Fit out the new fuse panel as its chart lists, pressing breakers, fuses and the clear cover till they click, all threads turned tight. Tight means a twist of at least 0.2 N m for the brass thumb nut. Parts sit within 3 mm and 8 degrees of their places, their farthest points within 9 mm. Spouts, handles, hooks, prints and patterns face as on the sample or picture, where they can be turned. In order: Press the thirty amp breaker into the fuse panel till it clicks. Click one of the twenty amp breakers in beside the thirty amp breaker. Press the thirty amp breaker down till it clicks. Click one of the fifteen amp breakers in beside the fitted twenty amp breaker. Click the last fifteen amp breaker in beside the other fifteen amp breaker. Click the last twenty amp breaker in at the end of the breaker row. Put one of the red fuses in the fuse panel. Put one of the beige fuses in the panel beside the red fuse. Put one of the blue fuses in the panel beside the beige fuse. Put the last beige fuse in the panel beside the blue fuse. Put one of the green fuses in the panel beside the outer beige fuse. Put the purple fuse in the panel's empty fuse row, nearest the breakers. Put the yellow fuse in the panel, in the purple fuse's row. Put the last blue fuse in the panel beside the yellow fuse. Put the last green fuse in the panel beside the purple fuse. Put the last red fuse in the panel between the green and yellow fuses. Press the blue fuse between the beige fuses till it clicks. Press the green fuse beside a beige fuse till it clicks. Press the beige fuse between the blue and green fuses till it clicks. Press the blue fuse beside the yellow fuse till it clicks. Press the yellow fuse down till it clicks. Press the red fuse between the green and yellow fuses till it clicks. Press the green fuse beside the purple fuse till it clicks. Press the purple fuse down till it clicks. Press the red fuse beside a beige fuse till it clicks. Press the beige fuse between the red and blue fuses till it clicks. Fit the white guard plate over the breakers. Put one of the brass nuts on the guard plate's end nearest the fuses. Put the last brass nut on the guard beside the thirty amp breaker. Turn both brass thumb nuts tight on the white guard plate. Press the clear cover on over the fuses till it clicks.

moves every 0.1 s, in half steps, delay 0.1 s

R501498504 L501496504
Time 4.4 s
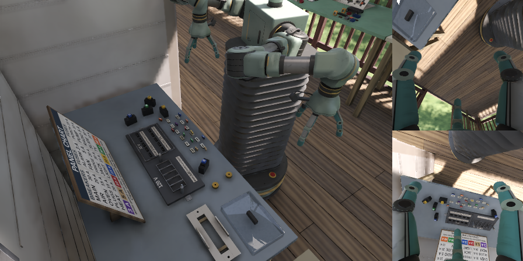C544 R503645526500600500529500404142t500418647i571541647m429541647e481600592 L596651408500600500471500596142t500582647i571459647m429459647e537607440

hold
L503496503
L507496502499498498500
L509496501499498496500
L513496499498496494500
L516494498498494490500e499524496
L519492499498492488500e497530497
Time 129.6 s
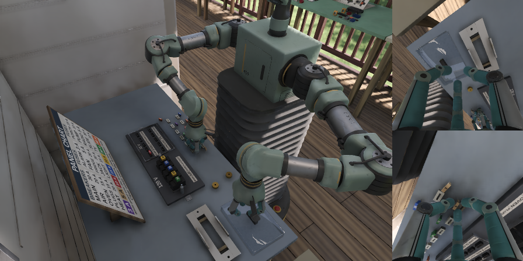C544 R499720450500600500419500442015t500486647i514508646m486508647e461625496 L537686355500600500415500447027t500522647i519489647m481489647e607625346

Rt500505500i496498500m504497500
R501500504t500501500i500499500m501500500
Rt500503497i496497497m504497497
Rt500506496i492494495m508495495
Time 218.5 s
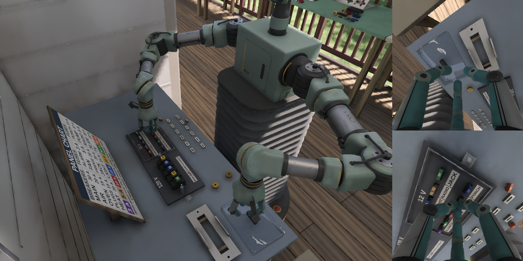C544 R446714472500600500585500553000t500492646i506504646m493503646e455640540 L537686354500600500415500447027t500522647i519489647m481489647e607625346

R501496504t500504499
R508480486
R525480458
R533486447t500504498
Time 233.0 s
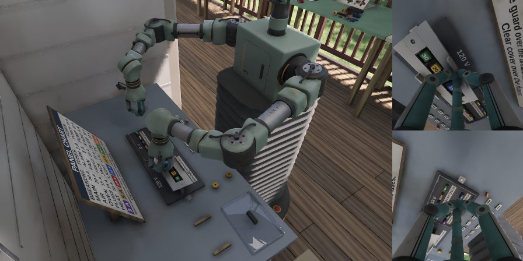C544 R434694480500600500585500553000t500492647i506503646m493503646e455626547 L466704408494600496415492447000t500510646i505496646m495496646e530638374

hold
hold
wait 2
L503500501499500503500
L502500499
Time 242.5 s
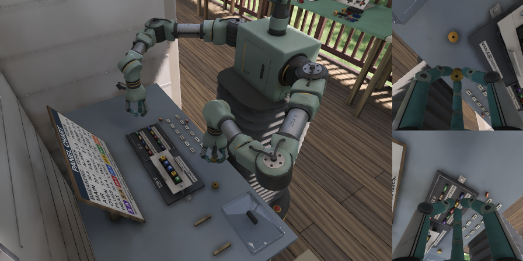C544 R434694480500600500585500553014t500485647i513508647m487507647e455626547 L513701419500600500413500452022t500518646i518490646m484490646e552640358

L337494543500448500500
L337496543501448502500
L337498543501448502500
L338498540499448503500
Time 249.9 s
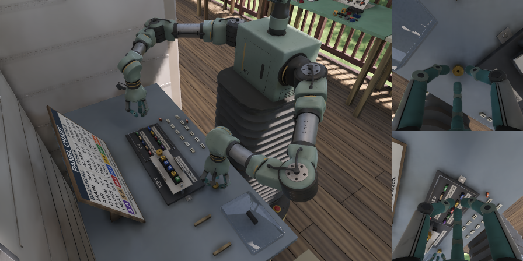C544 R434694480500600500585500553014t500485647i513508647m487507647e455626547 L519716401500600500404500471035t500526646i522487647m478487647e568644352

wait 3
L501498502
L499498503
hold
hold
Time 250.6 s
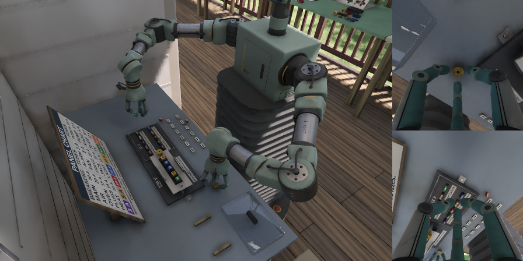C544 R435694480500600500585500553014t500485647i513508647m487507647e455626547 L518717401500600500404500471035t500526646i522487647m478487647e568645352

hold
L501506502
L501514504
L503520503
L503520503
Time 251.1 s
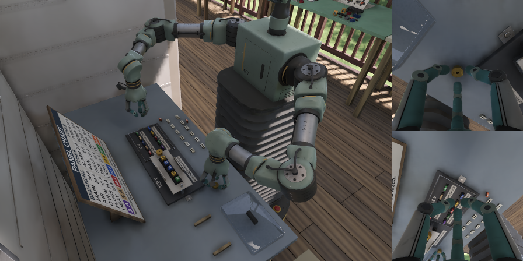C544 R435694480500600500585500553014t500485647i513508647m487507647e455626547 L518718401500600500404500471035t500526646i522487647m478487647e567645353

L503514501
hold
hold
hold
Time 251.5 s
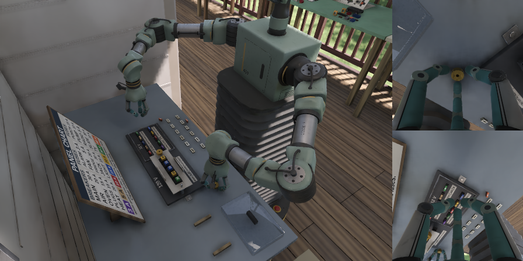C544 R435694480500600500585500553014t500485647i513508647m487507647e455626547 L518721401500600500404500471035t500526646i522487647m478487647e568647353

hold
R516500475500480500500 Lt500495500i495503500m504503500
R533504445500460500500
R554508407500434500500 Lt500495500i495503500m504503500
R570512379500416500500 L502500499t500495500i495503500m505503500
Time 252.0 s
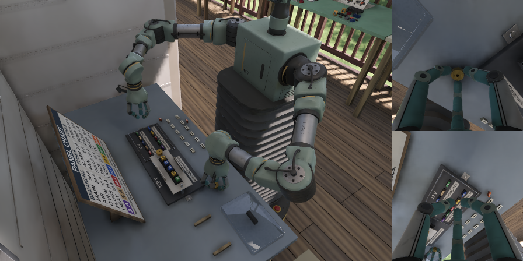C544 R437694475500600500578500563014t500485647i513508647m487507647e454626544 L518721402500600500404500471027t500522647i519489647m481489647e568647353

R578514363500406500500 Lt500495500i495503500m505503500
R583514357500400500500 Lt500499500i498501499m501500500
R583514357498400501500 Lt500497498i494504497m505503497
R582516360498400501500 L503494501t500494497i490506495m509505495
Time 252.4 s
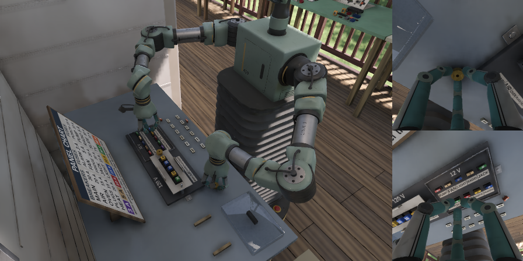C544 R449697453500600501537499593014t500485647i513508647m487507647e454626525 L518721401500600500404500471024t500520647i517490648m483490647e568647353

R568520382497416499500 L501468504t500491496i488508494m512507494
R553522409498434501500 L499436503m511506494
R533516447500460500500 L492406501500502500500
R519508476 L477392496500506500500m511505495
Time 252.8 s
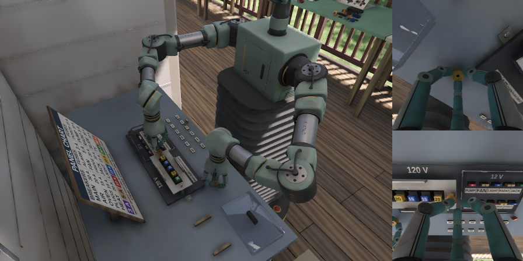C544 R459701434500600500492500600014t500485647i513508647m487507647e458627505 L518715401500600500404500471021t500519646i516491647m484491646e567645353

L439406487500514500500
R503500501497498499500 L399428476500524500500
L365458466499530498500
L353480462500534500500
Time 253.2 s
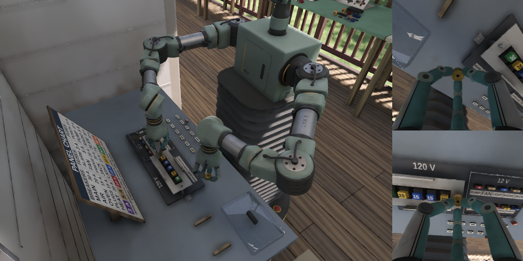C544 R461701432500600500486500599014t500485647i513508647m487507647e459627501 L508702398500600500402500479021t500519646i516491647m484491646e563636353

R501498502500500500500 L369500466500530500500
R503496503 L403510475499524503500
L443510485
hold
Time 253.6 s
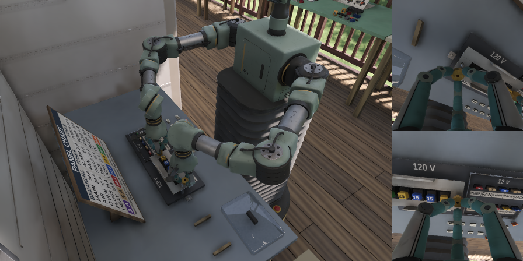C544 R461702432501600500486500599014t500485647i513508647m487507647e459627501 L488702393500600500400500495021t500519646i516491647m484491646e550633358

L491500499
hold
hold
hold
hold
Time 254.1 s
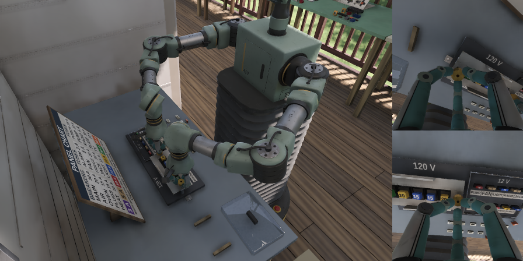C544 R461701432500600500486500599014t500485647i513508647m487507647e459627501 L486703392499600500400499496021t500519646i516491647m484491646e548633360

hold
R500498504
L503496503
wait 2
L501498504
hold
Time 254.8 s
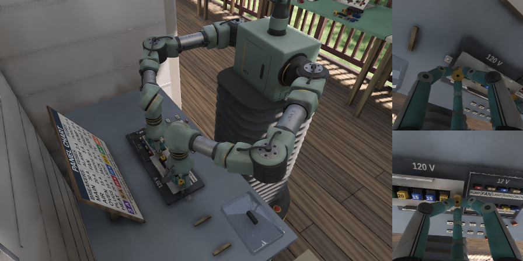C544 R461702432500600500486500599014t500485647i513508647m487507647e459627502 L486703392499600500400499496021t500519646i516491647m484491646e548633360

hold
L501498504
L504500505
L504502505
L503504503
L501506502
L501508502
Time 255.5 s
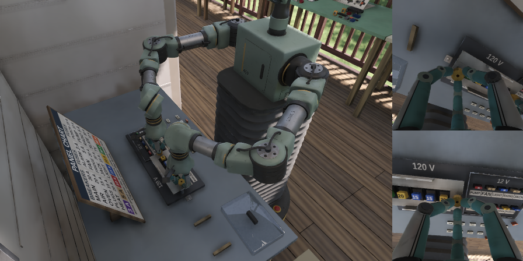C544 R461702432500600500486500599014t500485647i513508647m487507647e459627502 L486703393499600500400499496021t500519646i516491647m484491646e548633360

L501512504t500491496i490508494m510505496
L501512504
L501508502
L501504502
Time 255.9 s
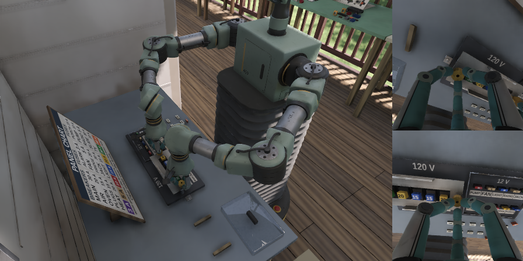C544 R461702432500600500486500599014t500485647i513508647m487507647e459627502 L486706393499600500400499496021t500519646i516491647m483491646e548635360

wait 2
Lt500496498i495504497m505503497
Lt500499500i500500501m501500500
Lt500502500i501499500m499499500
Lt500503500i502499500m498499500
Li502499500m497499500
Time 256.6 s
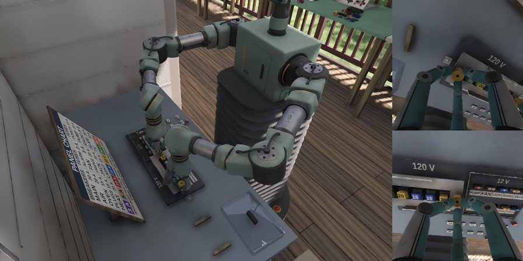C544 R461702432500600500486500599014t500485647i513508647m487507647e459627502 L486706393499600500400499496025t500521647i518490647m482490647e548635360

Li502499500m498499500
Li502499500
Lm499499500
L501486504
L501472502
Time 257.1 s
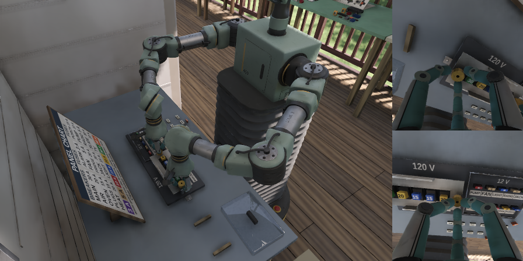C544 R461702432500600500486500599014t500485647i513508647m487507647e459627502 L486706393499600500400499496029t500523646i520489647m480489647e548635360

L501466502
L501472502
hold
hold
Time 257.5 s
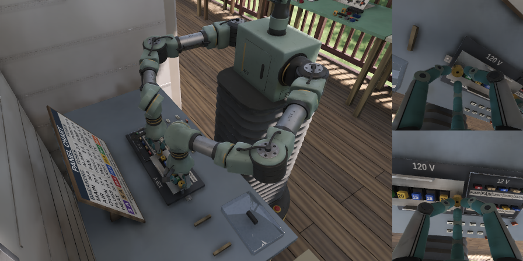C544 R461702432500600500486500599014t500485647i513508647m487507647e459627502 L486702393499600500400499496030t500523646i520489647m480489647e548633360

hold
hold
R501498504500462500500t500501500e501506497 L501496502500458500500t500496500i495503500m505502500
R501498504500424500500 L501494502500414500500
R501498504500394500500 L503494501500380500500t500496500i495503500m505502500
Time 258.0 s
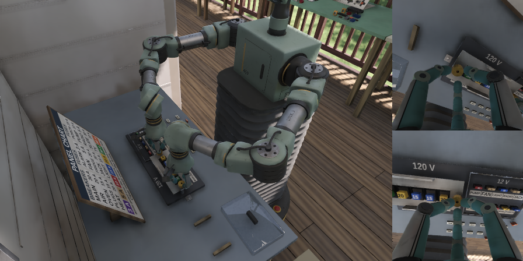C544 R461702432500600500483500598014t500485647i513508647m487507647e459627502 L486702393499600500400499492028t500522646i520489647m480489647e548633360

R503498503498382501500 L503496501500366500500t500496500i495502499m505503500
R503498501498378501500 L503498501500362500500t500498500i498501499m502501499
R503498503500378500500 L501500502500360500500t500497499i494503498m505503498
R501498502500378500500 L501500502500360500500t500498500i499501500m501501500
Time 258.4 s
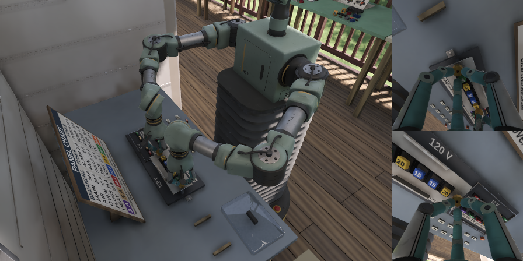C544 R461702433500600500429500571013t500486647i513508647m487507647e459625501 L486702393500600500428500430016t500517646i514492647m486492647e548637360

R501498502499378498500 L501500504500360500500t500498499i497502499m503502499
R499500503499378498500 L501500504500358500500t500495498i494503497m506504497
R501500504499376498500 L501498504500358500500t500499500i499500500m501501500
R501500504500376500500 L501500504500360500500t500498499i496502498m503502498
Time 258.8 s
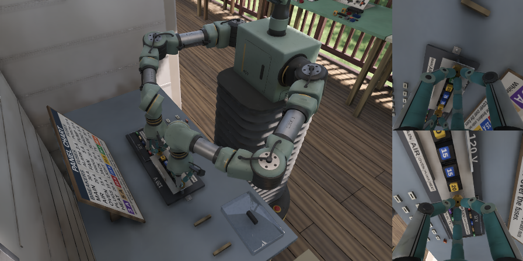C544 R461702432501600500401501511013t500486647i513508647m487507647e459622500 L486702393500600500498500400009t500514645i510494645m490494645e549643361

R501498502498376501500 L501500502500360500500t500502502i504498502m496498502e498530511
R503500503500378500500 L501500502500360500500
R503500501500384500500 L503498501500366500500
R501500504500414500500 L503498503500402500500
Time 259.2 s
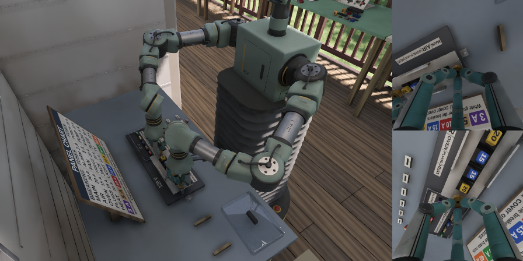C544 R461702433500600500416500446013t500486647i513508647m487507647e460619499 L486702393500600500568500427009t500514646i510494645m489494645e549648362

R501498502 L501498502500444500500
hold
hold
hold
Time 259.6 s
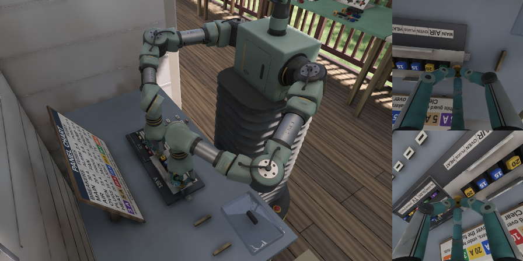C544 R461703432500600500442500419013t500486647i513508647m487507647e460618499 L486703393500600500592500462012t500514647i512493646m488493646e549651363

hold
R503504503 L503504503
R503510503500508500500 L503510503500508500500
R503510503500548500500 L503510503500548500500
R501506504500596500500 L501506502500596500500
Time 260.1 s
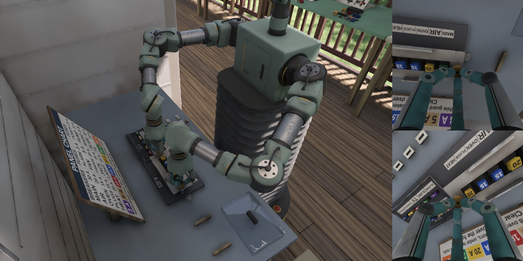C544 R461703433500600500441500419013t500486647i513508646m487507647e460619499 L486703393500600500592500462012t500514647i512493646m488493646e549652363

R501506504500634500500e497532503 L503504501500634500500m500499501
R500504504500652500500 L503504501500652500500
R500504504500658500500i499502501m501499499 L503504501500658500500i502500501m500497501
R500504504502660499500m502499499 L503504501499660498500m500497501
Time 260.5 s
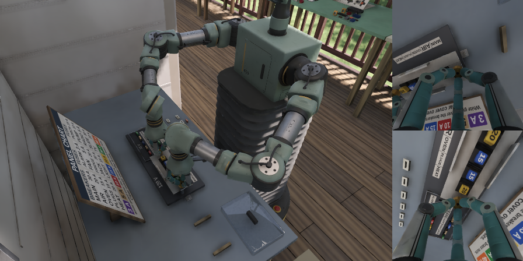C544 R461703432500600500406500466013t500486647i513506646m487508647e460622499 L486704393499600500555500416012t500515647i511492646m488495646e549647362

R500504504502662499500i499503502 L503504501499660498500
R500504506502662499500 L503504501500660500500
R502504506502662499500i499504502 L503504501500660500500i503501502m500496502
R502506506502662499500 L503504501500662500500
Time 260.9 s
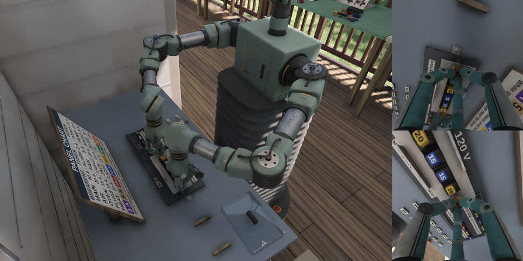C544 R461703432500600500414500551013t500486647i513505646m487508647e459625500 L486704393500600500471500404012t500515647i512492646m488494646e548640361

R502506506502662499500i499505501m503499499e500538506 L503504501498662501500
R502506506502662499500 L503504501498662501500m499496501
R502506506500662500500i500505501 L503506501500660500500m499496501
R501506504500662500500i500506501m502499499 L503506501499660498500
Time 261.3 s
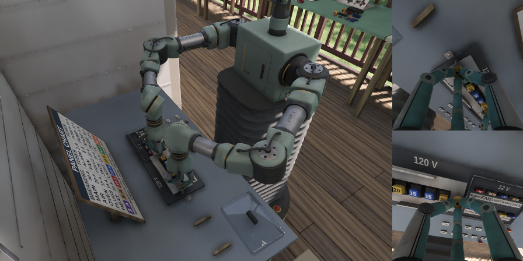C544 R461703432500600500484500599012t500486647i512505646m487507647e459629501 L486703393499600500408499462012t500515647i512492647m488494647e547634360

R501506504500660500500 L503506501499660498500i504501501
R501506504502660499500e506546504 L503506501500662500500m498496501
R501506504502662499500 L503504501500662500500i504501501
R501506504500662500500i500506502m503498500 L503504501500662500500
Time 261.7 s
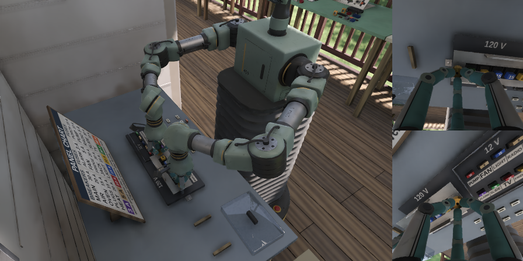C544 R461703432500600500566500575013t500486647i512506646m487508646e459634502 L486704393500600500412500547012t500515647i512493646m489493646e546628360

R501506504500662500500 L503504501500660500500
R501506504500662500500i500507502 L503504501500660500500
R501506504500662500500m503498499 L503504501500662500500i505501502
R503506503500662500500m503498498 L503504501500662500500
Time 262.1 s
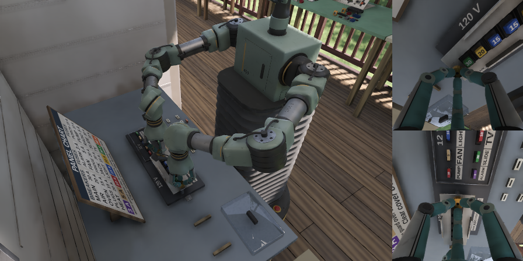C544 R461703433500600500600500497013t500486647i512506646m487508648e460641503 L486704393500600500479500598012t500515647i512493646m488493646e545623361

R503506503500660500500 L503504501500662500500i505501502m497496502
R503506501500660500500 L501504502500662500500
R503506501500662500500 L501504502500662500500
R501506502500654500500i501507502m504497498e519552493 L501504502499652498500
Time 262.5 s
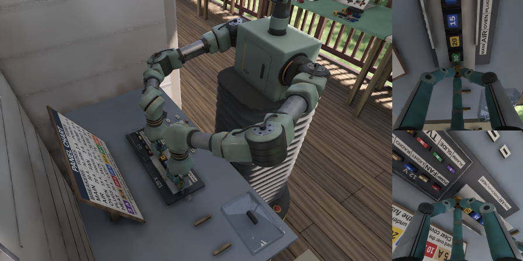C544 R461704433500600500561500421013t500486647i512507646m487508647e461647503 L486704393499600500563500578012t500515647i512493646m488492646e544619362

R501506502500614500500m504497497 L503504501499612498500
hold
Ri502507502 L503504501500528500500i506500502m497497502
Rm505497497
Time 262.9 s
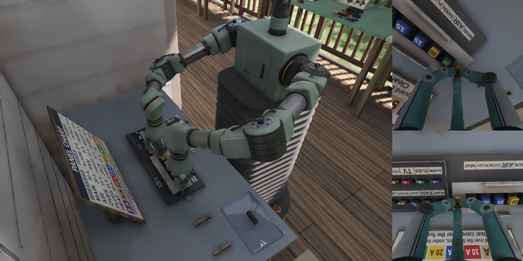C544 R461704433501600500499500400013t500486647i512507646m487508647e463653503 L486704393500600500598500522012t500515647i512494646m488492646e543616363

Lm496498502
hold
R501498502 L503498503
R501488502 L503488503i505499503m501501500
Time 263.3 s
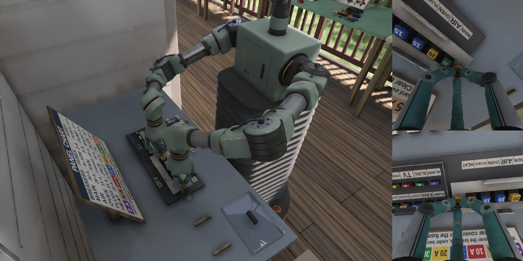C544 R461704433501600500495500400013t500486647i512507646m487507647e464653503 L486704393499600500598501518014t500515647i512494646m486491648e543616362

R501482502500476500500i502508503m506497497e489464498 L503482503499476498500m502502499
R501484504500432500500m504498498e481440501 L501484504500430500500
R501488504500392500500i500497499m498501501e482438503 L501488504500386500500i498499499m502502499
R501494504500366500500i499494498m496502502 L503494503500360500500i496500498
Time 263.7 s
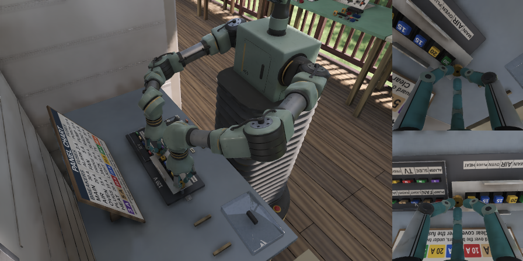C544 R461702432500600500507500400013t500486647i513514649m491505644e462649503 L486702393500600500595500530016t500515647i517493649m486492647e543615362

R501498504500356500500i499494498 L503496501500350500500
R501498502500352500500 L503498501500348500500
R501498502500352500500 L501498502500346500500
R501498502499352498500 L501500502500346500500
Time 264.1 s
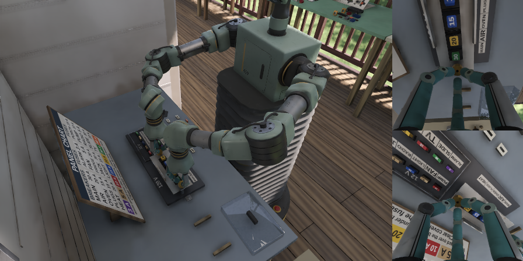C544 R461702433500600500574500433013t500486647i513508647m488507646e460641503 L486702393500600500546500589013t500515647i513493647m487493647e544618361

R501498504499350498500 L501498502500346500500
R501498504499350498500 L501498504500346500500
R501498504498350501500 L503498503500346500500
R503498503498350501500 L503498501498346501500
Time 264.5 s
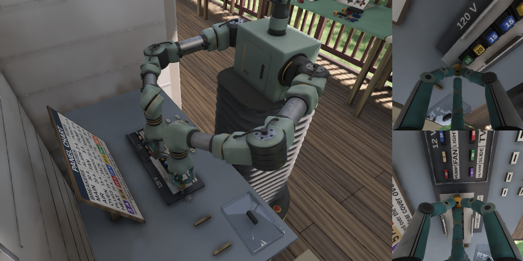C544 R461702433500600500600499509013t500486647i513508647m488507646e459635503 L486702393500600500464500593013t500515647i513493647m488493647e545622361

R503498501498350501500 L503498501498346501500
R501498502500352500500 L501498502498346501500
R501498502500352500500 L501500504500346500500e503544501
R501498504500350500500e502482493 L501500504500344500500
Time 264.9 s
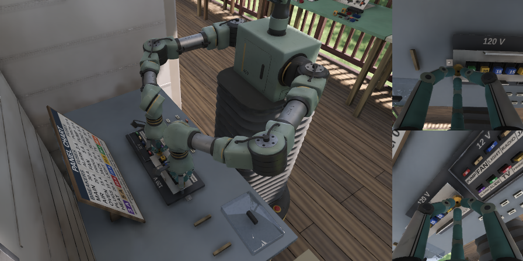C544 R461702432500600500561500579013t500486647i513508647m488507646e459629502 L486702393500600500406500534013t500515647i513493647m488493647e546627360

R501498504500350500500 L501500502500344500500
R503500503499350498500 L501498502500346500500
R501498504500350500500 L501498502500346500500
R501498502500350500500 L501498502498346501500
